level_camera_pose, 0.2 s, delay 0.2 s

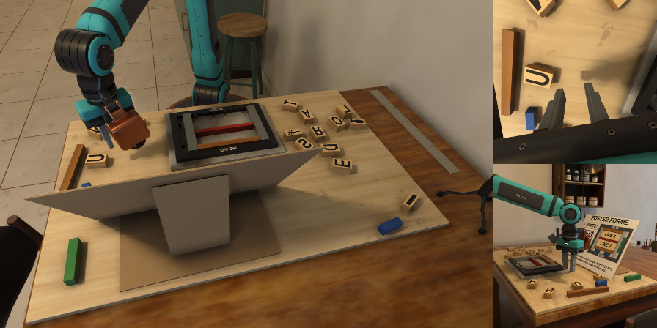R -303 510 578, 1 100 1, 80 -1 60, 30. Camera 593, 2 71 70, 100 -3 0
R424628394501600501580499560030

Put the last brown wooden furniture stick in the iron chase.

R398628384500600500598500518030
